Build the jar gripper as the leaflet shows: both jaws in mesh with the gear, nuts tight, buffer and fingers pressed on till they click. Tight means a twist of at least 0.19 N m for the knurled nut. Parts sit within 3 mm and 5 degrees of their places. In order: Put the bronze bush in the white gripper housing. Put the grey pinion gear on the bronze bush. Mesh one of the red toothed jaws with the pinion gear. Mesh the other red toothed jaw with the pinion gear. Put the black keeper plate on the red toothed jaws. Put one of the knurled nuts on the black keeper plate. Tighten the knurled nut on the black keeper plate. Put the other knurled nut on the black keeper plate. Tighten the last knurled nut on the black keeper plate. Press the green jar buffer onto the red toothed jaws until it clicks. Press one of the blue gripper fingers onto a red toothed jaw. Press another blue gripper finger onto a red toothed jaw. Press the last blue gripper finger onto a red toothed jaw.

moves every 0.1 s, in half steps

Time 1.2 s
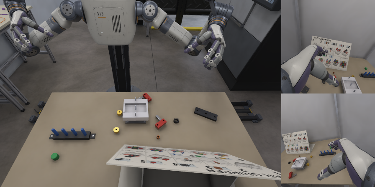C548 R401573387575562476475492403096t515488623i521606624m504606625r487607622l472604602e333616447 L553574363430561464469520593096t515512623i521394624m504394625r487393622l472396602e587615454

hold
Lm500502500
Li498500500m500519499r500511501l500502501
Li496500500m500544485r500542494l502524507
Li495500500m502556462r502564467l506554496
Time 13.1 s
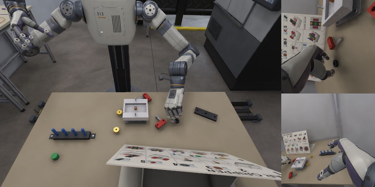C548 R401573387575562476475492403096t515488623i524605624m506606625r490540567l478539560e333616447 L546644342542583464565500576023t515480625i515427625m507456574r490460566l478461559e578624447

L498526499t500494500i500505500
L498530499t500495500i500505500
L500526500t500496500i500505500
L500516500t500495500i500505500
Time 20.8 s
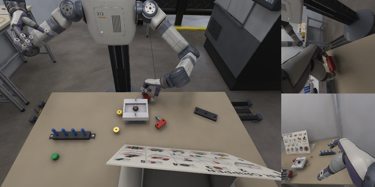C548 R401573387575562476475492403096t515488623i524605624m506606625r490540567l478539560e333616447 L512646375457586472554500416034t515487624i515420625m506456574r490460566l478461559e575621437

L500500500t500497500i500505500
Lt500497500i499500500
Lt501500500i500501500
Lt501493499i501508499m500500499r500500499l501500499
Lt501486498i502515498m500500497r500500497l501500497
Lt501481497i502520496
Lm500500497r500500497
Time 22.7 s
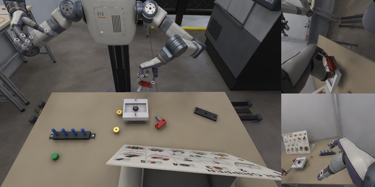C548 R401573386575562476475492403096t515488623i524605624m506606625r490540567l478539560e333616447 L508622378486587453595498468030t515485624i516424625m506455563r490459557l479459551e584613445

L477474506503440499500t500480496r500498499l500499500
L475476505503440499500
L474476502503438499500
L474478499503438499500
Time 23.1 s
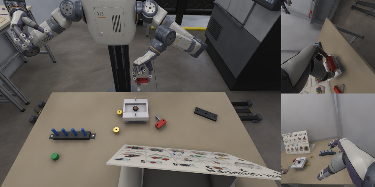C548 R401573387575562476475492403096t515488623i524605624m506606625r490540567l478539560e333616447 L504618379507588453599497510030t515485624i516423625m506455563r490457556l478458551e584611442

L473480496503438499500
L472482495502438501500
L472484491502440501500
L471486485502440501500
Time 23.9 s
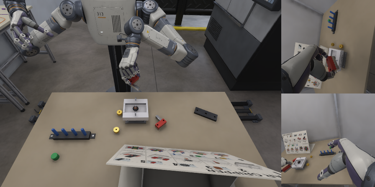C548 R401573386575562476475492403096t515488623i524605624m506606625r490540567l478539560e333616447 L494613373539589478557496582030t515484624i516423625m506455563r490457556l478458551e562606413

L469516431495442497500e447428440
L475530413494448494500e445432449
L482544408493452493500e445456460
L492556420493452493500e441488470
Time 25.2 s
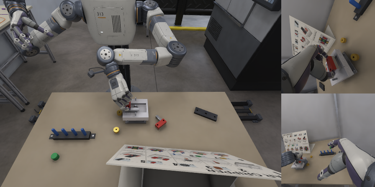C548 R401573386575562476475492403096t515488623i524605624m506606625r490540567l478539560e333616447 L489628350552585501498501600030t515485624i516423625m506455563r490457556l478458551e542596400

L498510503
L499508502
L499508504
L499504504503500499500
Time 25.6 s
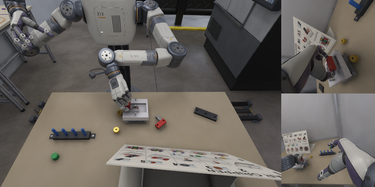C548 R401573386575562476475492403096t515488623i524605624m506606625r490540567l478539560e333616447 L489630350552585494499508600030t515485624i516423625m506455563r490457556l478458551e543598401

L499504502510500500500
L499504497514500500500
L499504497512500501500
hold
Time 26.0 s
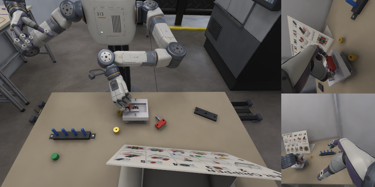C548 R401573386575562476475492403096t515488623i524605624m506606625r490540567l478539560e333616447 L489631350553585500499501600030t516484624i516423625m506455563r490457556l478458551e542598400

hold
L500508500t500486498i501515497
L501516498t500495500i500505500
L501512498t500501500i500499500
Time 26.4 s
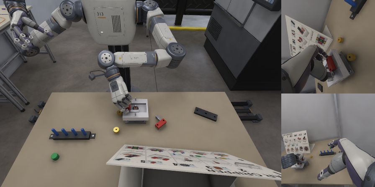C548 R401573386575562476475492403096t515488623i524605624m506606625r490540567l478539560e333616447 L489632350552585500499500600030t516484624i515423625m506455563r490457556l478458551e542599400

Lt500503500i500497500
L500502500t501505500i501495500
Lt501507500i500493500m500501505r500502504l501502502
Lt501507500i500493500m500501506r500501504l500501503
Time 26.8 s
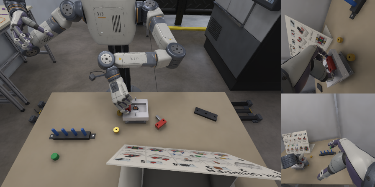C548 R401573387575562476475492403096t515488623i524605624m506606625r490540567l478539560e333616447 L489633350552585500499501600036t515488624i515419625m506455563r490457556l478458551e542599400

Li500494500m500500506r500502507l501502506
Li500498500m500500506
L500490500500502500500t501505500i500497500m500500505r500500504l500500503
L503470499502508501500t501505500m500501504r500500502l500500502
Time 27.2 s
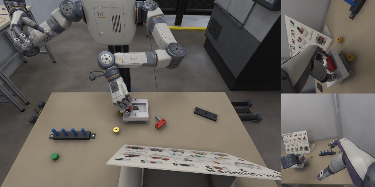C548 R401573387575562476475492403096t515488623i524605624m506606625r490540567l478539560e333616447 L489633350552585500499500600044t515493624i515413625m506456571r490459563l479461557e542599400

L522460493501520506500t500502500i500499500r500500502l500500502
L551466486500536510500t500499500m500500501
L577484479502550511500t500497500i500501500m500500501e619482556
L593502473504556512500r500500501e630486576
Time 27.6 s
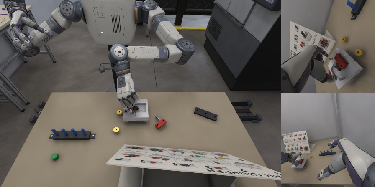C548 R401573387575562476475492403096t515488623i524605624m506606625r490540567l478539560e333616447 L497626347547588490522500598047t516496624i515411625m506457574r490459565l479460559e557595406

L598518470505558513500e622490587
L596532469505558513500
L590540471505556513500
L583548474507554512500
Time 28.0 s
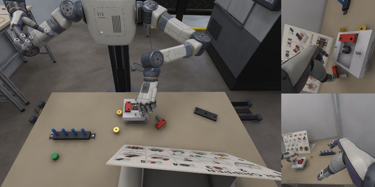C548 R401573387575562476475492403096t515488623i524605624m506606625r490540567l478539560e332616447 L516632340533592477559499581045t516494624i515412625m506457574r490459566l479460559e578594423

L565546479506544509500
L544538484504532508500
L523524491501520506500
L509512497501510503500
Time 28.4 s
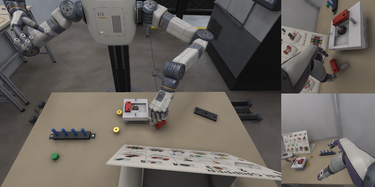C548 R401573386575562476475492403096t515488623i524605624m506606625r490540567l478539560e332616447 L525640337522594474577500564045t516494624i515412625m506457574r490459566l479460559e583594430

hold
hold
hold
L500512500t500494500i500505500
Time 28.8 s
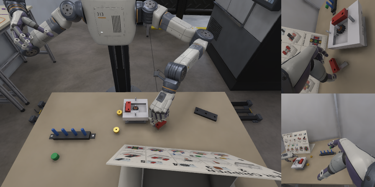C548 R401573386575562476475492403096t515488623i524605624m506606625r490540567l478539560e332616447 L526640337521594473578501563045t516494624i515412625m506457574r490459566l479460559e583595430

L500524500501500498500
L499530502i500505500
L500526500t500495500i500505500
L500516500i500505500
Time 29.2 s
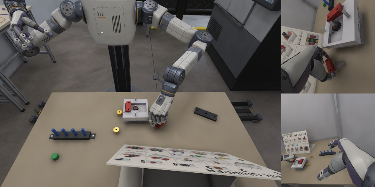C548 R401573386575562476475492403096t515488623i524605624m506606625r490540567l478539560e332616447 L526646337522594474578500563035t516487624i515419625m506457574r490459566l479460559e582596430

L500506500t500496500i500505500
Lt500497500i500505500
Lt500501500i500501500
Lt500494500i500507499m500500499r500500499
Lt500486499i501514498m500500497r500500497l500500498
Lt501481497i502519497
Lm500500497r500500497l501500497
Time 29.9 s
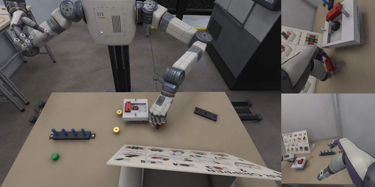C548 R401573387575562476475492403096t515488623i524605624m506606625r490540567l478539560e332616447 L526646337522594474578500563030t515484624i515423625m506457572r490459564l478460558e582597430

Lt501480496i502520496m500500497r500500497
L500488500m500500497l501499498
L500464500m500500497r500500497l500500498
L497434501500488500500m500500497l500500498
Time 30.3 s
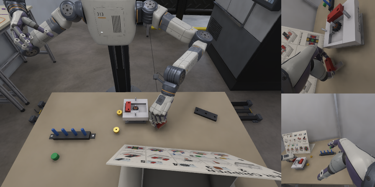C548 R401573386575562476475492403096t515488623i524605624m506606625r490540567l478539560e332616447 L526643337522594474578500563029t515484624i515423625m506457568r490459561l479460555e583596430

L489414505500466500500
L472408513500450500500m500500497r500499497l500499498
L455414523498442499500e473468458
L440430532498438499500e459474446
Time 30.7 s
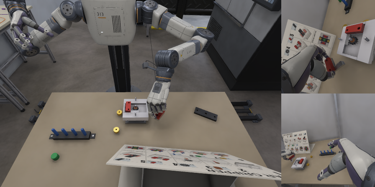C548 R401573387575562476475492403096t515488623i524605624m506606625r490540567l478539560e332616447 L522628339527594480560500580029t515484624i515423625m506457565r490459558l479460553e580591425

L427450540498436499500m500499498r499499498l500499498
L426482542501438498500
L432514536501440498500
L452534525501450498500
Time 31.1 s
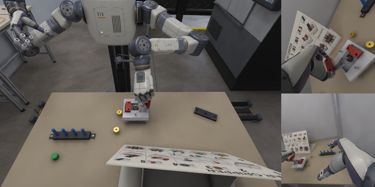C548 R401573387575562476475492403096t515488623i524605624m506606625r490540567l478539560e332615447 L507621348534594495515500599030t515484624i515423625m506456563r490458556l478458551e568590413

L474542514501466498500
L491532506500480500500
hold
hold
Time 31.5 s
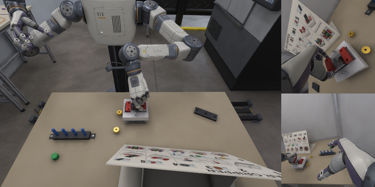C548 R401573386575562476475492403096t515488623i524605624m506606625r490540567l478539560e332616447 L504628350534594501498500600030t515484624i515423625m506456563r490458556l478458551e562594409

L500500500501500498500
hold
L500500500503500499500
L498502499509502501500
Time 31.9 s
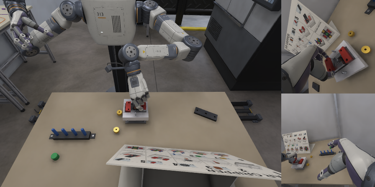C548 R401573386575562476475492403096t515488623i524605624m506606625r490540567l478539560e332616447 L504628350535594502498499600030t515484624i515423625m506456563r490458556l478458551e562594409

L499506497516502501500
L499510497514502500500
L498510499
L499506497
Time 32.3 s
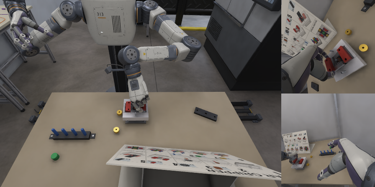C548 R401573386575562476475492403096t515488623i524605624m506606625r490540567l478539560e332616447 L504630350534593509499491600030t515484624i515423625m506456563r490458556l478458551e561594408

L501502496496500499500
L500504500488500499500
L499506504483500500500
L499504504
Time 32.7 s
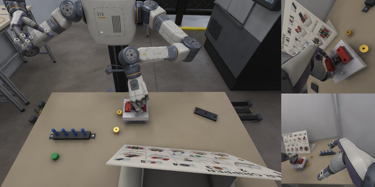C548 R401573387575562476475492403096t515488623i524605624m506606625r490540567l478539560e332616447 L504630349535594504499496600030t515485624i515423625m506456563r490458556l478458551e562595409

L501502503494500501500
L500500500
hold
hold
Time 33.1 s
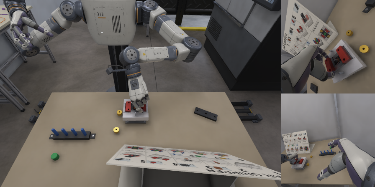C548 R401573387575562476475492403096t515488623i524605624m506606625r490540567l478539560e332616447 L504631350534594501499500600030t515484624i515423625m506456563r490458556l478458551e562596410

L500506500t500490499i501510499
L501512503t500501500i500501500
L501512503t500502500i500498500
Lt500504500i500496500
